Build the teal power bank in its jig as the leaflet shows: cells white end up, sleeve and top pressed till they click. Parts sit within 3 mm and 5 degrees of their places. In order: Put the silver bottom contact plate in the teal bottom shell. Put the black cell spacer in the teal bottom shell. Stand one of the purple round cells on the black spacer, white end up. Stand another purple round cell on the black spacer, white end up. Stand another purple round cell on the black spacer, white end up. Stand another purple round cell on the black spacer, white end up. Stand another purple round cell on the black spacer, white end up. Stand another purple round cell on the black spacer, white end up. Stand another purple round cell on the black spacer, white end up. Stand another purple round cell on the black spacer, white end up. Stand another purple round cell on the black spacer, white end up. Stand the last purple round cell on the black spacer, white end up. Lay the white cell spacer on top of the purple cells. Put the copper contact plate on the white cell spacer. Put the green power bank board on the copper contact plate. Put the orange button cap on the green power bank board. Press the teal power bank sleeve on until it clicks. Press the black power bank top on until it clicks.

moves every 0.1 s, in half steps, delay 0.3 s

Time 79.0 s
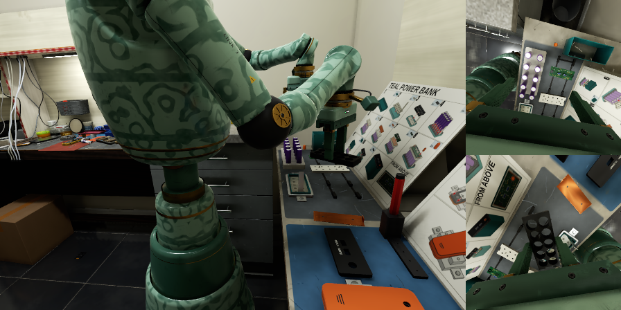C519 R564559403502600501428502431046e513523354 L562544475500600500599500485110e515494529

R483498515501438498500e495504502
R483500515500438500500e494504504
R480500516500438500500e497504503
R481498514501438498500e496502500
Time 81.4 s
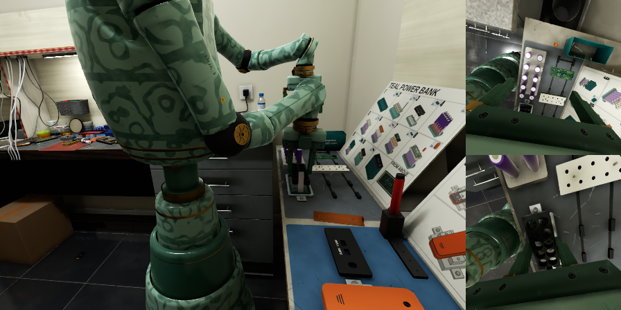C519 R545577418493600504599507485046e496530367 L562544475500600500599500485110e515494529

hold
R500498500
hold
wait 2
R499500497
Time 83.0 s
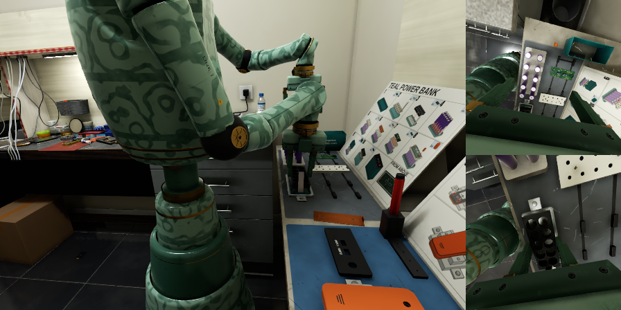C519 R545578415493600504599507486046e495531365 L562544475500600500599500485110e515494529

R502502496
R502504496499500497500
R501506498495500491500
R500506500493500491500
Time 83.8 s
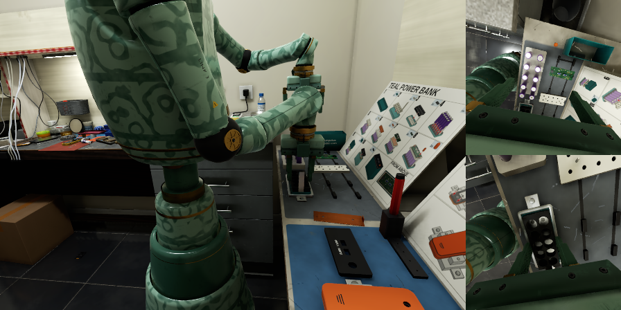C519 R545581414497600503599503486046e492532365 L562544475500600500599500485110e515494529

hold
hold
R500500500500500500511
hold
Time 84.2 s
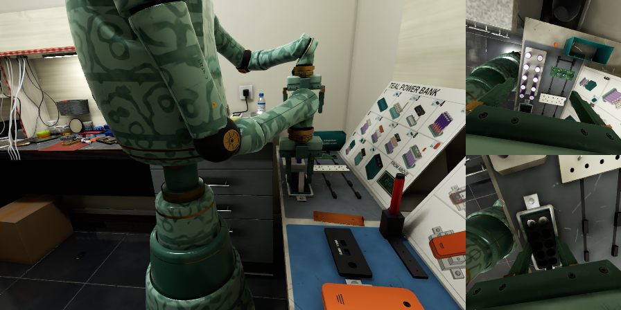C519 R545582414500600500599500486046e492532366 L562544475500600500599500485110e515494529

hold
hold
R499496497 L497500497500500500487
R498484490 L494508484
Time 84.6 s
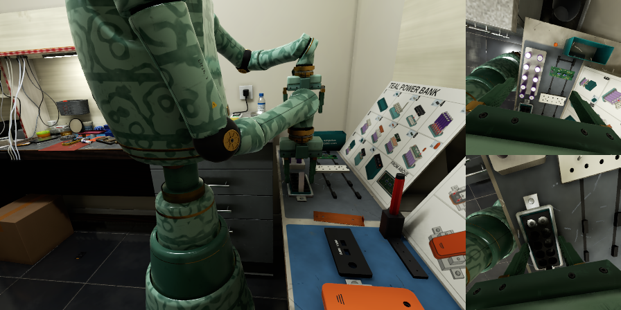C519 R545583414500600500599500486057e492532366 L562544475500600500599500485110e515494529

R497470477 L489522469500500500465
R495462450 L483538454
R492460427 L479552441500500500479
R490458416 L475560435
R490456409 L474562433500500500475
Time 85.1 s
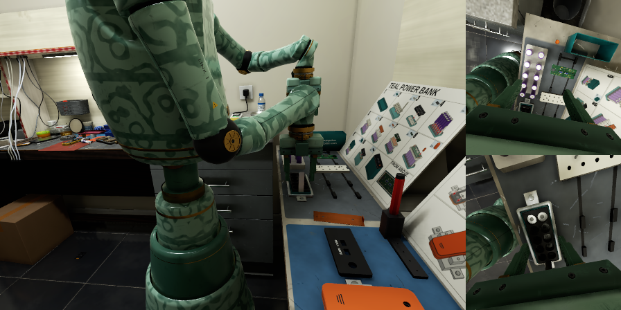C519 R544579412500600500599500486057e492532363 L561546471500600500599500485073e515496528

R490456409 L477556441
R490456409 L483546454
R489456408 L488532471
R490456409 L494518484
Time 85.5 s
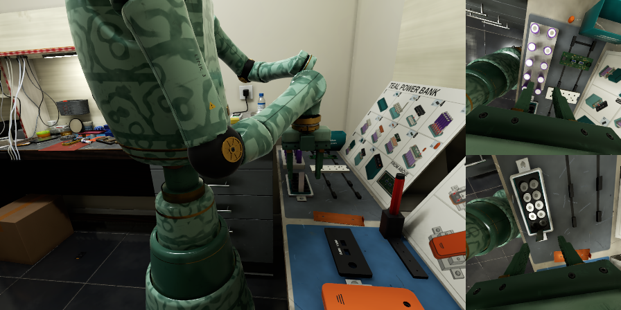C519 R543570395501600500599500486057e492532346 L556559458500600500599500485027e516505518

R490456411 L496510494
R490456409 L498506499
R490458409
R491458414 L500500500
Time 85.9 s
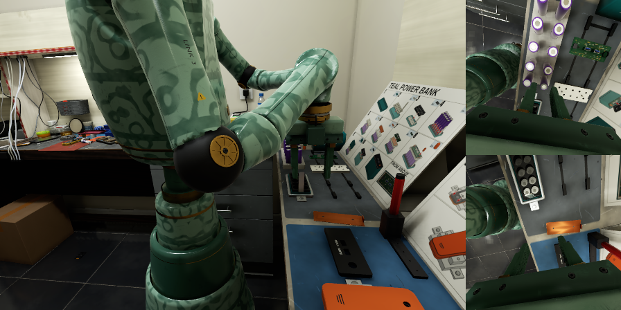C519 R541560375500600500599500486057e491527327 L553567450500600500599500485027e516510513

R492460416
R492466425
R493478445
R496486464
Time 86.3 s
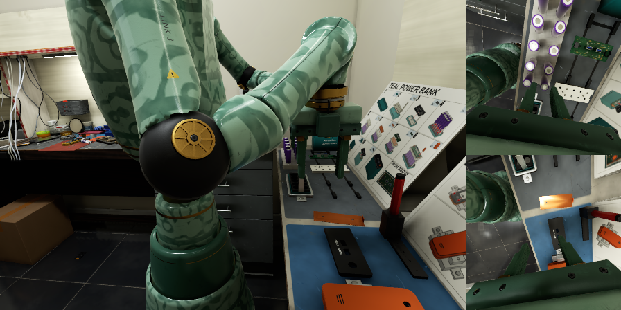C519 R539550355500600500599500486057e487520311 L553568450500600500599500485027e516511512

R497494481
hold
hold
L500502500
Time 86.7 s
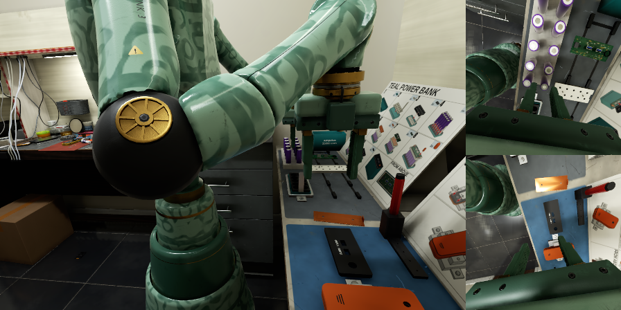C519 R538545343500600500599500486057e483515304 L553568450500600500599500485027e516511512

L500508500
L500516500
L500516500
L500512500
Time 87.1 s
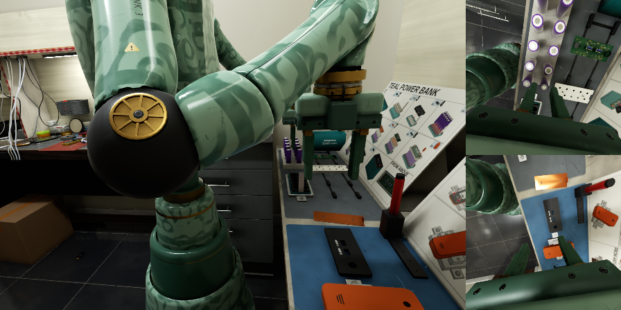C519 R537545342500600500599500486057e482515303 L553568450500600500599500485027e516511512

L500508500
L500504500
hold
hold
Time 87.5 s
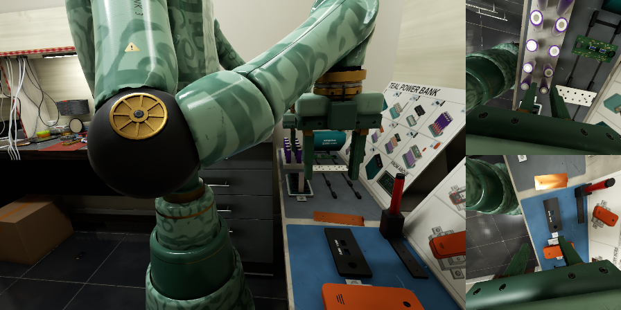C519 R537545342500600500599500486057e482515303 L554571450500600500599500485027e515512512

L500498500500498500484
hold
hold
hold
L500496500
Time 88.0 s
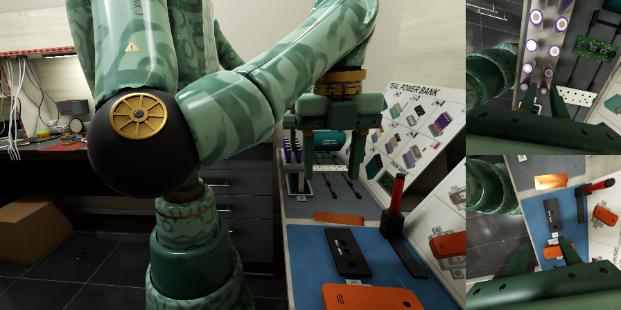C519 R537545342500600500599500486057e482515303 L554572450500600500599500486018e515512511

L500482500
L497466497500500500490e506494502
L493458480
L487456458
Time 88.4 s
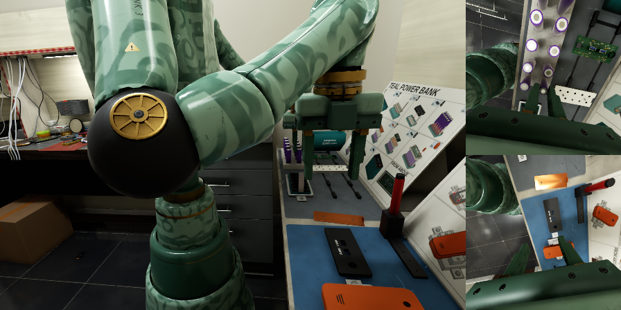C519 R537545342500600500599500486057e482515303 L554571450500600500599500486017e515512511

L480470433
L475488416
L472498408
L471500403
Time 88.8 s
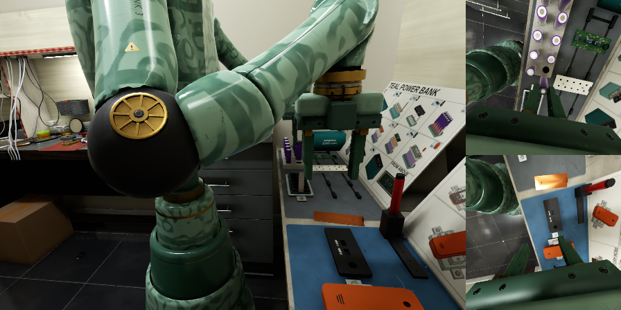C519 R537545342500600500599500486057e482515303 L552562444500600500599500486017e518510510

L474498407e512514420
L473500410e507514421
L475504425e503510432
L482506440
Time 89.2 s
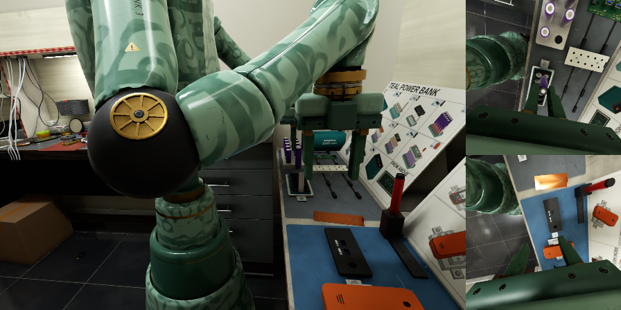C519 R537545342500600500599500486057e482515303 L546562423500600500599500486017e524512495

L488510462
L494514484
L498512495
L500506500
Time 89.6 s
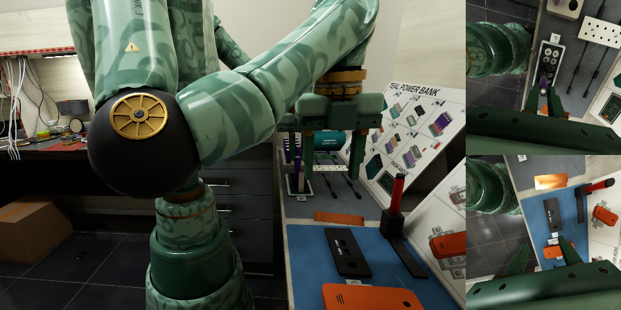C519 R537545342500600500599500486057e482515303 L541563408500600500599500486017e525515479

hold
hold
hold
hold
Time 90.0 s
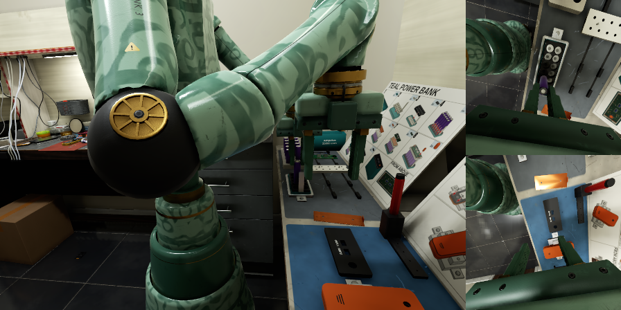C519 R537545342500600500599500486057e482515303 L541565407500600500599500486017e524516477

hold
L498502499
L498504495502500501500
L497504492
L499504491501500503500
L499506493
L498506495
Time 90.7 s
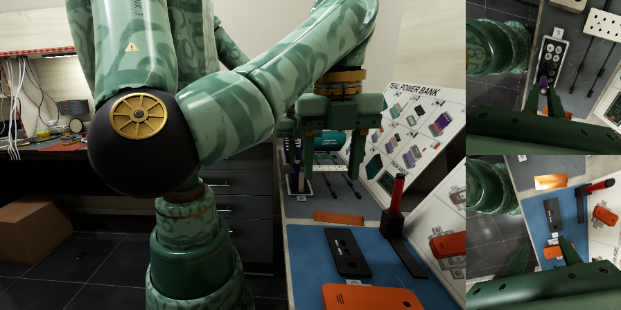C519 R537545342500600500599500486057e482515303 L540566406499600501599501486017e524516476

L499508497
L498510499
L500510500
L500510500
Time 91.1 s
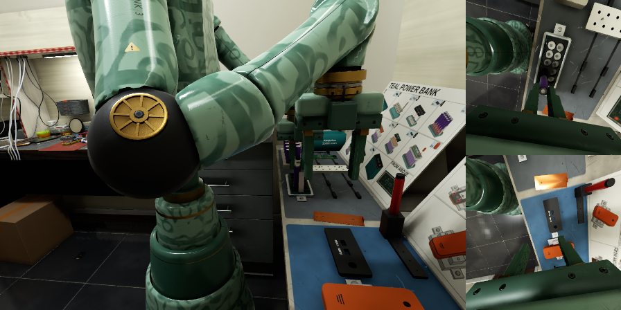C519 R537545342500600500599500486057e482515303 L540567404498600501599502486017e523516474

L500508500
L497508501
L499506502
hold
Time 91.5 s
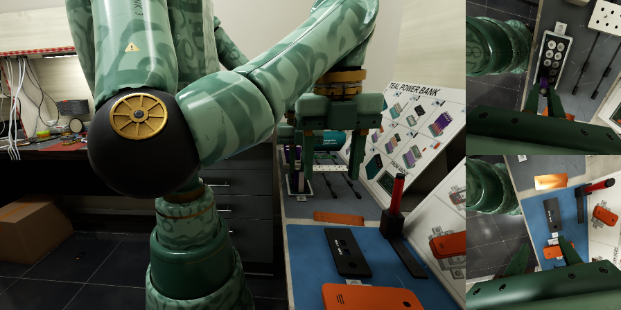C519 R537545342500600500599500486057e482515303 L540570404498600501599502486017e523517474

L500500500
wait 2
L500500500500500500510
L500500500500500500508
hold
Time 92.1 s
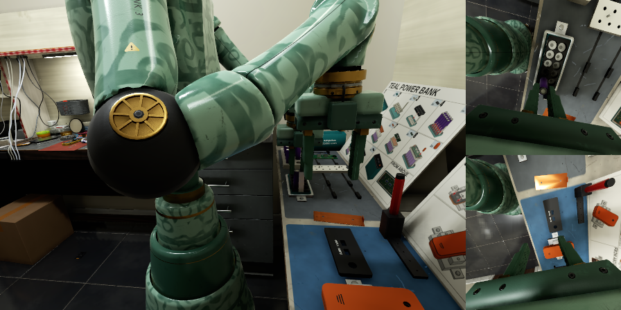C519 R537545342500600500599500486057e482515303 L540571404498600501599502486017e522517474

hold
L498490504
L501472509500502500500
L505466535500508500500
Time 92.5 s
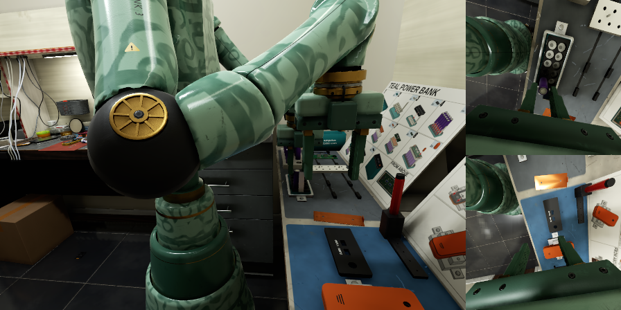C519 R537545342500600500599500486057e482515303 L540571404498600501599502486025e522517474

L507472572500518500500
L508484599500526500500e494494593
L511494609500530500500e482494599
L511500609500530500503e476490598
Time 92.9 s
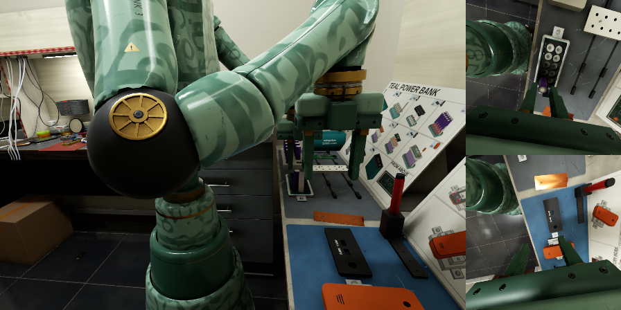C519 R537545342500600500599500486057e482515303 L541566408499600501599501484025e524516478

L512502611500528500500e470484598
L510504604500526500500e467482588
L508506594500524500500e466482577
L507512572501520498500
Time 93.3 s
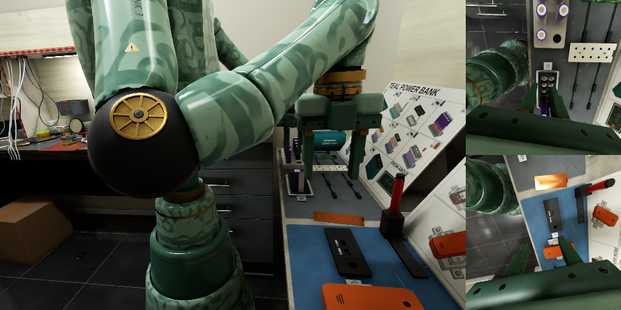C519 R537545342500600500599500486057e482515303 L543564431500600500593500463027e521514499

L504516541501512498500
L501516518
L500512506502500501500
L499506502
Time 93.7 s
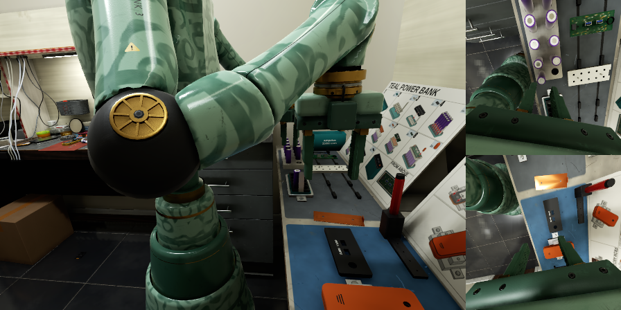C519 R537545342500600500599500486057e482515303 L545566450500600500585499447028e513510516

hold
hold
hold
hold
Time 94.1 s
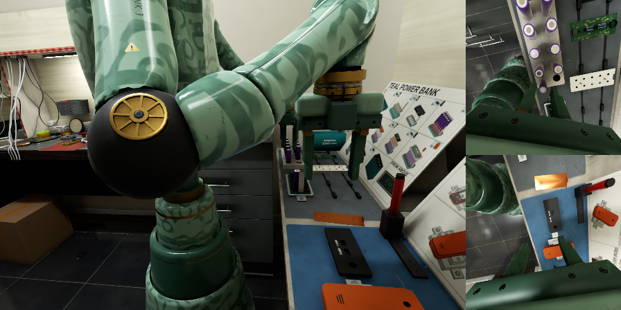C519 R537545342500600500599500486057e482515303 L546568453500600500584500445028e512511517

hold
L500510500
L500518500
L499514502
L500506500
L500502500
hold
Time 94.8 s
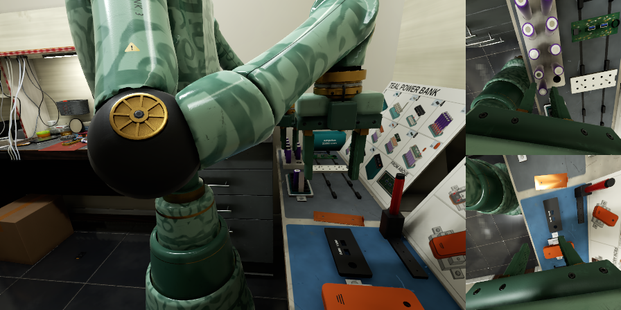C519 R537545342500600500599500486057e482515303 L546570453500600500584500445028e511511516

L500500500500500500483
hold
hold
hold
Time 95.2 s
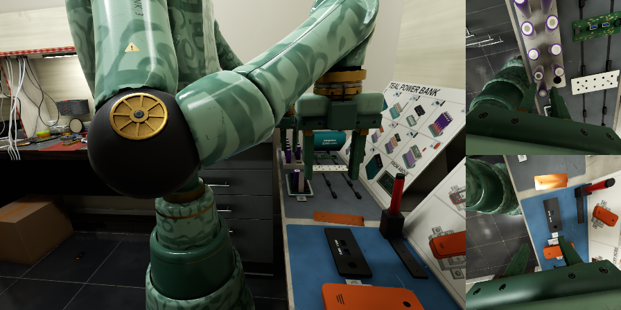C519 R537545342500600500599500486057e482515303 L546571453500600500584500445028e511512516

L500496500
L500482500500500500490
L499468497
L500464480500504500500
L501470457500510500500
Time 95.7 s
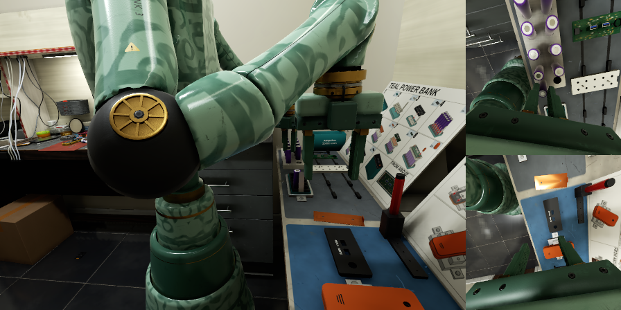C519 R537545342500600500599500486057e482515303 L546571453500600500584500445017e511512516

L503484430500516500500
L503496410499518502500
L503498399499520502500e532518414
L504498398498522499500e527516409
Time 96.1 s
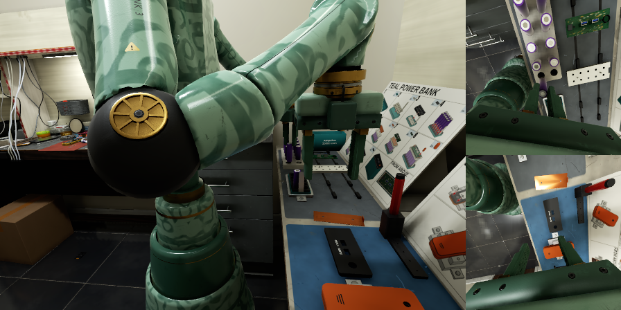C519 R537545342500600500599500486057e482515303 L546564448500600500582500442017e515510514

L503498399499522497500e524510408
L503498401498520499500
L503498415498518499500
L503500432498514499500
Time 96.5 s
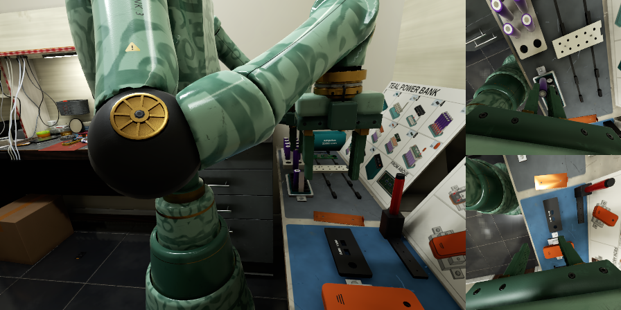C519 R537545342500600500599500486057e482515303 L547564427499600500572501430017e523513495

L501504457498510499500
L500506478
L499506491
L499506497
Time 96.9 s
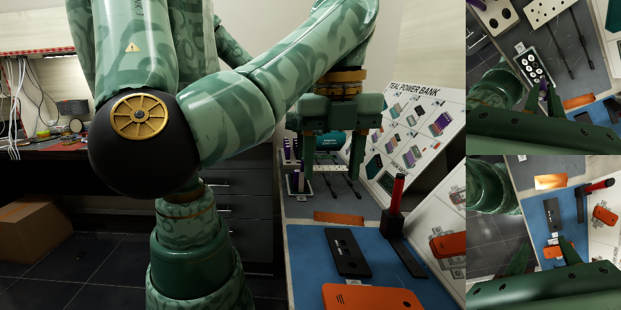C519 R537545342500600500599500486057e482515303 L547564408499600500562501421017e527513478

hold
hold
hold
hold
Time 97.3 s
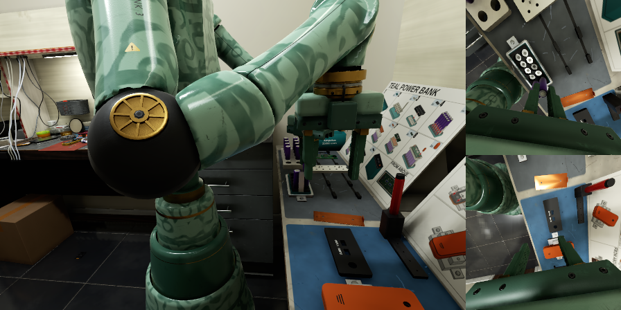C519 R537545342500600500599500486057e482515303 L547566405499600499560500420017e526513475

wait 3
L498500499502502501500
L496502498503502499500
L494506498503500499500
L496508498
L498508499
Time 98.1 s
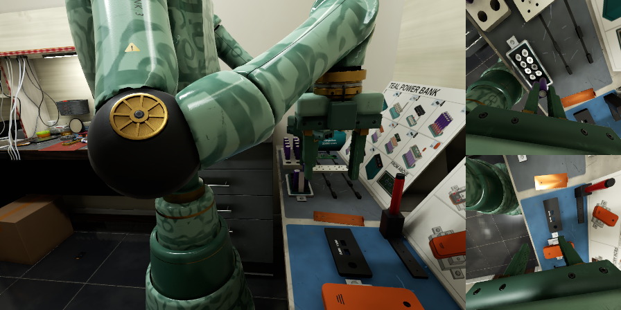C519 R537545342500600500599500486057e482515303 L547566405499600500559501420017e526513474

L498508499
L498510499
L500508500
L500508500
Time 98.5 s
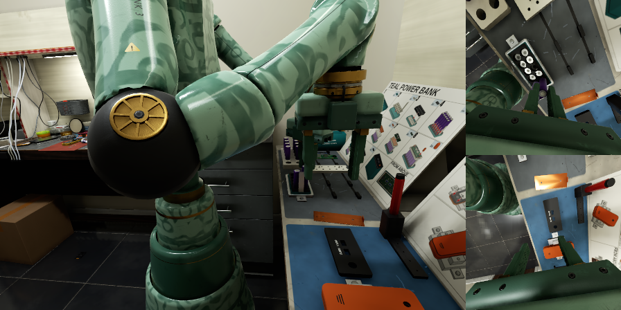C519 R537545342500600500599500486057e482515303 L547568405499600501560501420017e526514473

L500508500
L498506499
hold
L499500502
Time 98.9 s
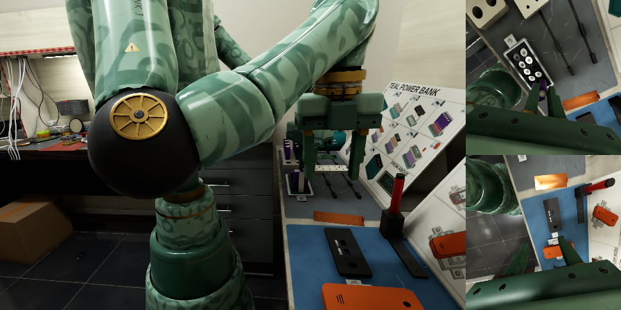C519 R537545342500600500599500486057e482515303 L547570405499600501560501420017e525514473

hold
hold
L500500500500500500510
L500500500501500498508
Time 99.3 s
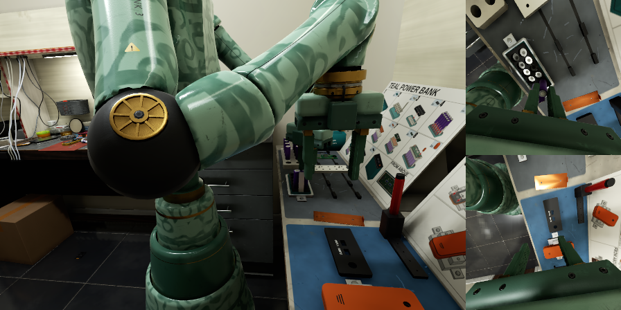C519 R537545342500600500599500486057e482515303 L547571405500600501560501420017e525515473

hold
L498498499500500500500
L499488502
L500472506500498500500
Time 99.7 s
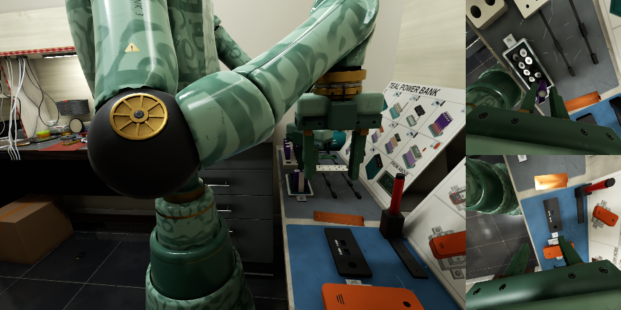C519 R537545342500600500599500486057e482515303 L547571405500600501560501420025e525515473

L503468525500490500500
L507478551500478500500
L512490570500470500500
L512498581499468502500e486502570
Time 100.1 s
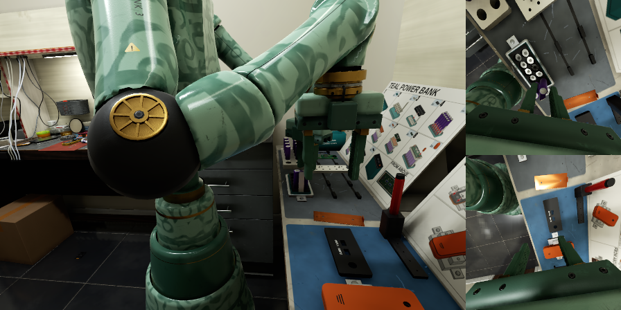C519 R537545342500600500599500486057e482515303 L547567406500600501561501421025e526514474

L511500587499464502500e482502575
L512500585500464500500e482498575
L512500585500464500500e481492572
L512500585500466500500e478488569
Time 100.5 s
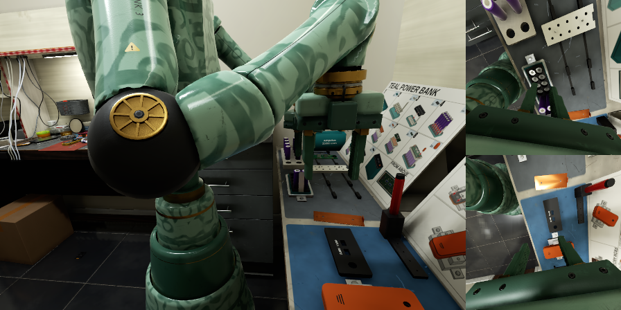C519 R537545342500600500599500486057e482515303 L549565422500600500577500437025e525513487

L513500588500464500500e474488567
L512500585500464500500
L510500578500468500500
L509504567500474500500
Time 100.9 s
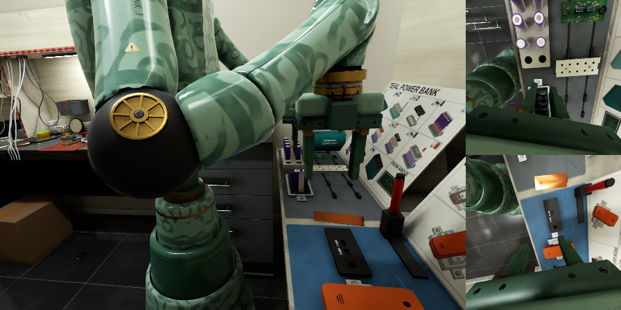C519 R537545342500600500599500486057e482515303 L552565441500600500592500460025e520512504

L508508549500480500500
L504514528502488501500
L502514512
L499510502
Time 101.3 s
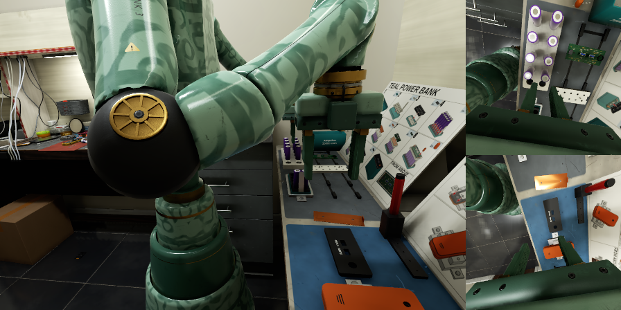C519 R537545342500600500599500486057e482515303 L554566457500600500598500482025e514509516

L500504500
L500502500
hold
hold
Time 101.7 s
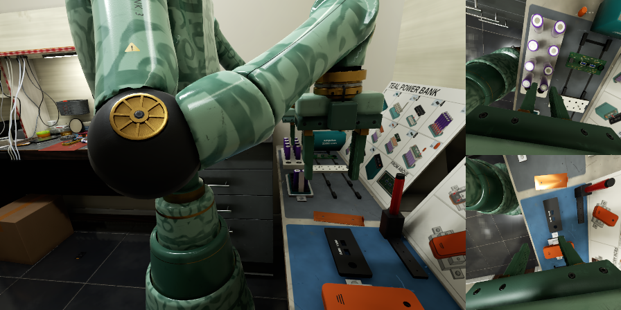C519 R537545342500600500599500486057e482515303 L555568459500600500599500486025e513509518

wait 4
L500508500
L501516503
L501514503
L500508500
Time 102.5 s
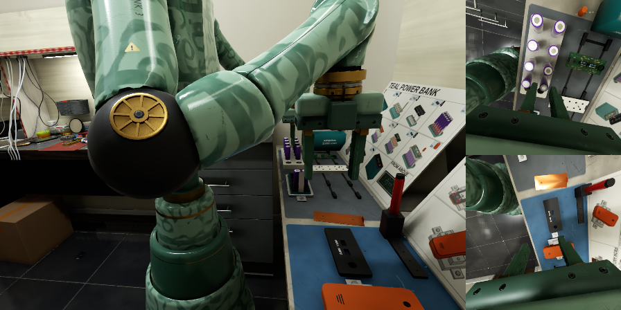C519 R537545342500600500599500486057e482515303 L555569459500600500599500486025e513509518

hold
hold
L500500500500500500486
hold
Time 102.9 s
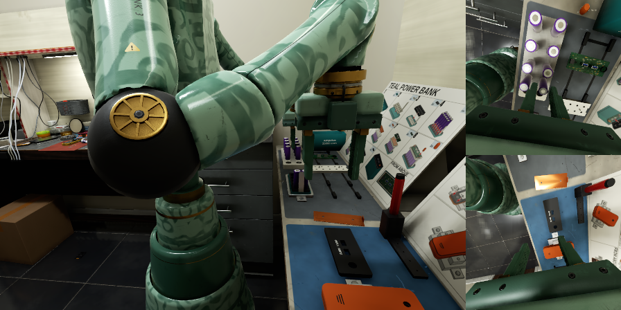C519 R537545342500600500599500486057e482515303 L555571459500600500599500486025e512510517

hold
hold
L499496502
L499482502498500499490
L498466495
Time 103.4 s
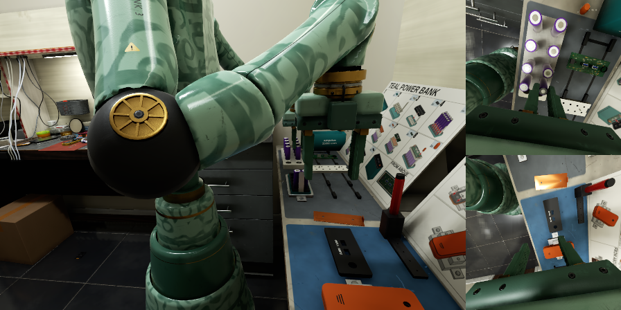C519 R537545342500600500599500486057e482515303 L555572459500600500599500486017e512510517

L491464470500500500500
L485470444
L477482421
L473494409e525522435
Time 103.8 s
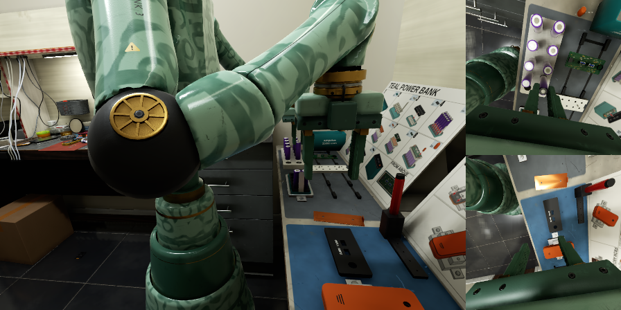C519 R537545342500600500599500486057e482515303 L555567459500600500599500486017e513509518

L471500403e520526426
L471500399
L470498401
L471498403
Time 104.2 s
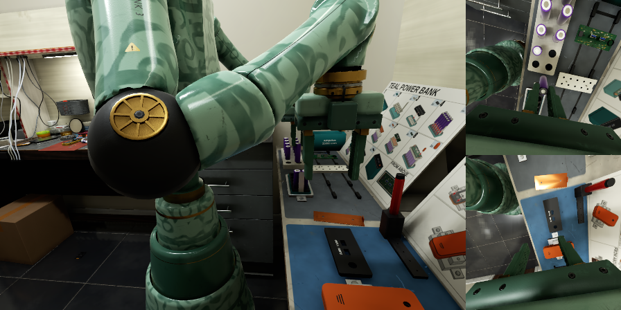C519 R537545342500600500599500486057e482515303 L550564441500600500599500486017e518511508

L477500416497500501500
L480502433
L486502457
L490504476500500500500
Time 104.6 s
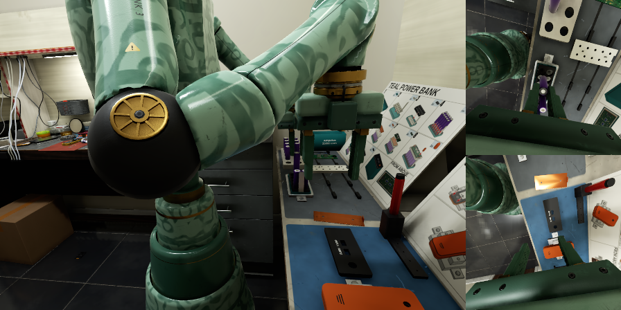C519 R537545342500600500599500486057e482515303 L544564419500600500599500486017e523514491

L496506490
L499506497
hold
L500500500
